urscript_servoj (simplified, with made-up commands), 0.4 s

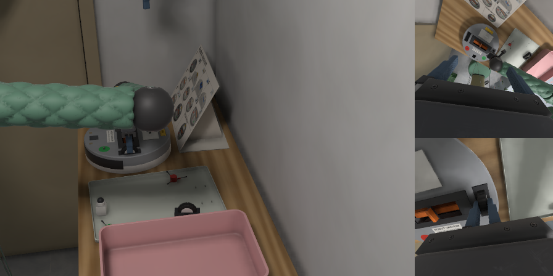R joints 87 29 -110 108 79 -70 101, 678 -22 867, 0 0 -100, -33 -94 0, 17. L joints 113 32 -93 93 109 -98 61, 795 86 1348, 0 0 -100, 0 -100 0, 110. Torso joints 750. Camera 51 -1668 1921, 43 75 -50, 87 -50 0
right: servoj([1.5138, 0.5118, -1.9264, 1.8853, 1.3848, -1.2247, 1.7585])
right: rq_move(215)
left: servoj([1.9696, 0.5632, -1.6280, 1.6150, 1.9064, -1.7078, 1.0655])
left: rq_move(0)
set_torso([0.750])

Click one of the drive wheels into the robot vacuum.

right: servoj([1.4869, 0.5070, -1.9333, 1.8632, 1.3649, -1.2063, 1.7504])
right: rq_move(255)
left: servoj([1.9660, 0.5584, -1.6297, 1.6020, 1.9056, -1.7088, 1.0571])
set_torso([0.748])
